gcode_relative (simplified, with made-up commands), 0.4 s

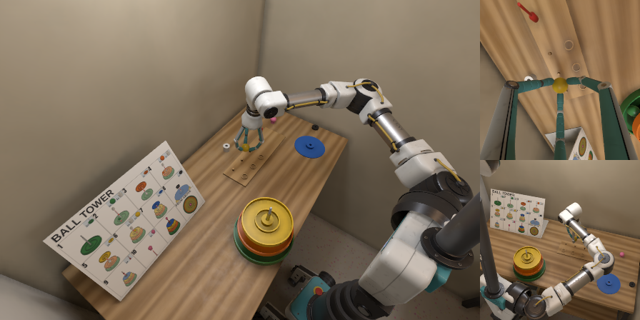R 671 -77 116, 11 0 -99, -77 63 -9, 30, tips 0 -21 199, 19 11 199, -18 11 199. Base. Camera 191 453 862, 45 -47 -76, -68 -73 5

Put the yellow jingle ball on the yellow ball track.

G91 G1 X-75.9 Y46.0 Z24.1 A-0.3 B2.1 C0.8 S14.8
